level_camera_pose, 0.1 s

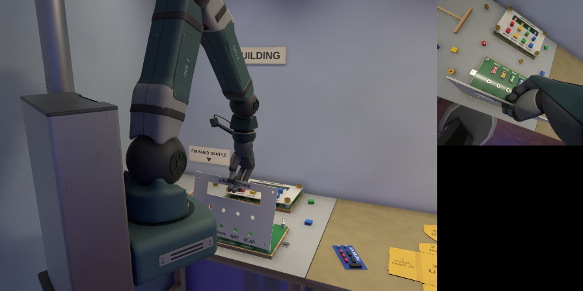R 33 374 937, -42 80 -44, 55 60 58, 0, tips 16 45 123, 24 53 125, 5 50 124. Base. Camera 550, 0 26 97, 100 1 0
R508594484458580456555560558000t500500500i500500500m500500500 B500500500

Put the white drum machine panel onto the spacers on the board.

R511596490459580457555560558000t501509497i499494498m500496498
